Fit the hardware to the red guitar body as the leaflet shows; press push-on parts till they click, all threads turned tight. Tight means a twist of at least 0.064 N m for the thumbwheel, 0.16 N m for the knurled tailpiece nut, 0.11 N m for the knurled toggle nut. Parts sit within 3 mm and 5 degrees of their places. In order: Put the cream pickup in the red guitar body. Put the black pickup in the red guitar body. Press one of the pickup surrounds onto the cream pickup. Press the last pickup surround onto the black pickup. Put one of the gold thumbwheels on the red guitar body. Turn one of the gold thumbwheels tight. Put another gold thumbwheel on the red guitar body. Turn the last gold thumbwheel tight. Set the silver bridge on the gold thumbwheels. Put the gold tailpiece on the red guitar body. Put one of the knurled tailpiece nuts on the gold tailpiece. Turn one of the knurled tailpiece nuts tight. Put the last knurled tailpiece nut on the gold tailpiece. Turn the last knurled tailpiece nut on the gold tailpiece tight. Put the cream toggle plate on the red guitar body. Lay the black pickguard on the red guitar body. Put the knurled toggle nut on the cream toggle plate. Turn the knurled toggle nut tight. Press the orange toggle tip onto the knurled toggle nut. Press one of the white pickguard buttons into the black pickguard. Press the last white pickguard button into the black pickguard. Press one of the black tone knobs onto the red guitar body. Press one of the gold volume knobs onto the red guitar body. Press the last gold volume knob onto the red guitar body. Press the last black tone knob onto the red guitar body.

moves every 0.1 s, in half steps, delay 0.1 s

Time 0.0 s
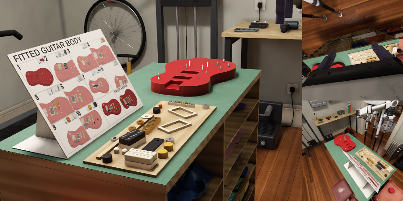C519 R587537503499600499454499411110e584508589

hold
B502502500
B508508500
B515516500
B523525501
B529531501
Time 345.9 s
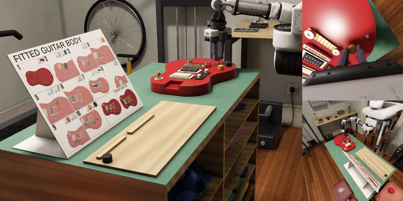C519 R567598657500600501587500549024e654557636

R500506500
R501506498
R501506498
hold
hold
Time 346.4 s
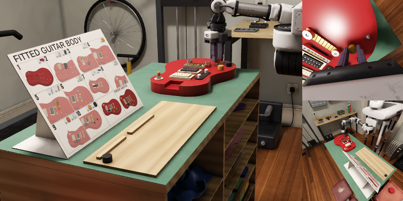C519 R567600657500600501587500549024e654558636

hold
R500506500
R500510500
R500514500
R500514500
R498512499
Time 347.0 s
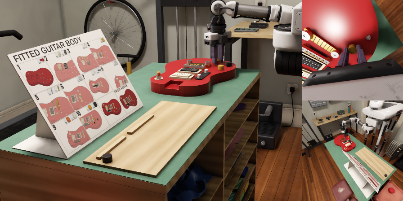C519 R567601657500600501587500549024e654559636

R500516500
hold
hold
R498514499
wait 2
R498508499
R498504499500500500510
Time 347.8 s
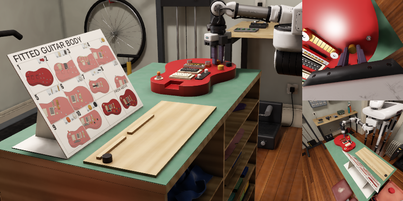C519 R567602657500600501587500549024e654559636

R498502499500500500507
hold
hold
hold
hold
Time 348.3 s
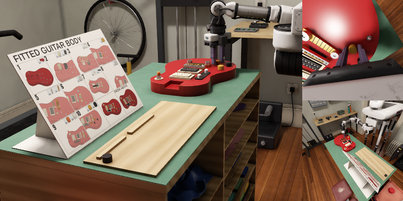C519 R567602657500600501587500549031e654559636

R500496500
R499478497
R496460488500500500504
R481458458
R465468427
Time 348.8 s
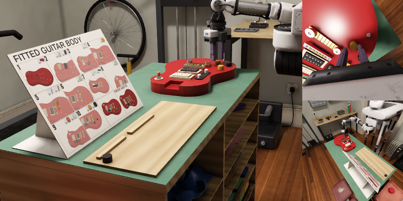C519 R566596655500600501587500549031e654557636

R454480407
R451486400
R450492397
R450494397497500501500
R450496397
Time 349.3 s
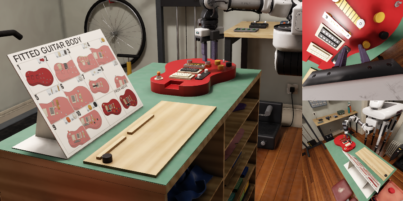C519 R554592630500600501587499549035e644549637

R450498397e431476510
R452500398e423474507
R450500397e413492513
R450500397e401502513
R450502397e396500505
